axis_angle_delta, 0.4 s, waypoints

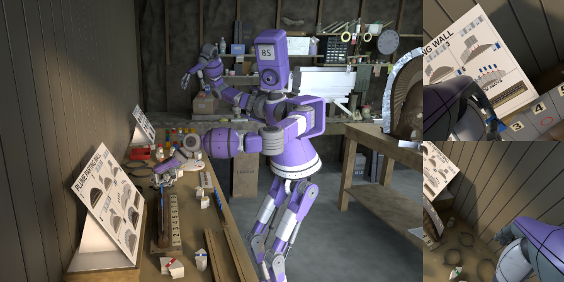R 335 -370 539, 1 0 -100, 100 0 1, 96, tips 15 -12 123, 21 106 124, 4 106 125, -13 107 122. L 688 150 219, 11 -3 -99, -97 20 -12, 0, tips 17 -36 106, 19 -53 109, 7 -45 63, -10 -42 56. Base. Camera 986 1230 737, -41 -87 -28, -90 43 1

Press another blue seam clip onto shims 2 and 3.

right position: 0.0 0.0 0.0; thumb: 0.0 0.0 0.0
left position: 0.0 0.0 -1.0; rotation: 0.47 0.48 0.74 0.4; gripper: 0.0; thumb: 0.2 -1.4 -0.8; index: 0.3 1.5 -1.0; middle: 0.0 0.0 0.0; ring: 0.0 0.1 0.0
